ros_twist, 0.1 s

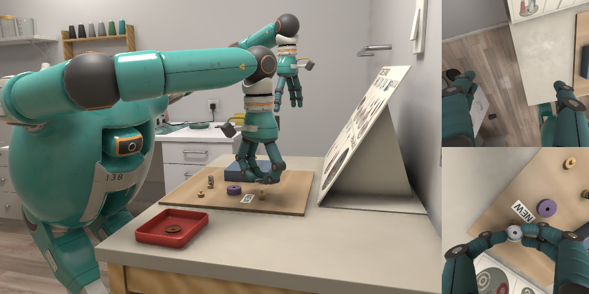R 575 -22 44, 0 1 -100, -91 42 0, 19, tips 0 -21 129, 12 16 131, -12 16 131. L 444 393 161, 0 0 -100, 0 -100 0, 126, tips 0 75 145, 12 -74 147, -12 -74 147. Camera 918 -644 266, -57 80 -20, 82 57 -4

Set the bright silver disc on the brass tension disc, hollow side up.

right_twist: {linear: {x: -0.106, y: 0.144, z: 0.126}, angular: {x: 0.00, y: 0.00, z: 0.00}}
right_gripper: {position: 0.005}
right_thumb: {thumb_x: 0.000, thumb_y: 0.000, thumb_z: 0.000}
right_index: {index_x: 0.000, index_y: 0.000, index_z: 0.000}
right_middle: {middle_x: 0.000, middle_y: 0.000, middle_z: 0.000}
left_twist: {linear: {x: 0.000, y: 0.000, z: 0.000}, angular: {x: 0.00, y: 0.00, z: 0.00}}
left_gripper: {position: 0.126}
left_thumb: {thumb_x: 0.000, thumb_y: 0.000, thumb_z: 0.000}
left_index: {index_x: 0.000, index_y: 0.000, index_z: 0.000}
left_middle: {middle_x: 0.000, middle_y: 0.000, middle_z: 0.000}
